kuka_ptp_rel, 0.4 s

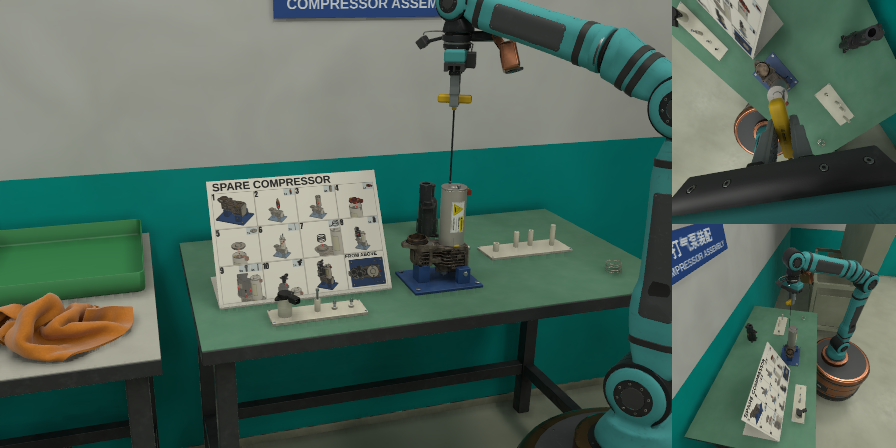R joints -21 -4 80 0 104 151, 550 184 1188, -1 0 -100, 76 -65 0, 17. Camera -814 1163 1444, 85 -42 -32, -44 -90 0

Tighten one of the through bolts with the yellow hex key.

PTP_REL {A1 -0.33, A2 -0.10, A3 0.08, A4 -0.50, A5 -0.41, A6 -45.68}
GRIP(0.3)
